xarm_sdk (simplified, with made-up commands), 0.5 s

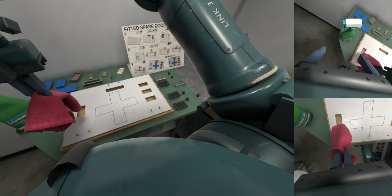R 381 103 227, 0 -1 -100, -5 -100 1, 8. L 396 302 309, 46 7 -88, 14 -99 -1, 105. Base. Head -31 49. Camera 96 -40 417, 56 -34 -76, -52 -86 0
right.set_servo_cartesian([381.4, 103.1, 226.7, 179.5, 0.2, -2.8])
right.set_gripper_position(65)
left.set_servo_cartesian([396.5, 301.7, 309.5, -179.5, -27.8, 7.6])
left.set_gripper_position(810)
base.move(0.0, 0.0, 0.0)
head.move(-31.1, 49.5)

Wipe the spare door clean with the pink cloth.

right.set_servo_cartesian([396.9, 99.9, 122.5, 179.5, 0.2, -9.2])
right.set_gripper_position(32)
left.set_servo_cartesian([396.3, 301.9, 309.4, -179.5, -27.8, 7.6])
base.move(-0.1, -0.1, 0.0)
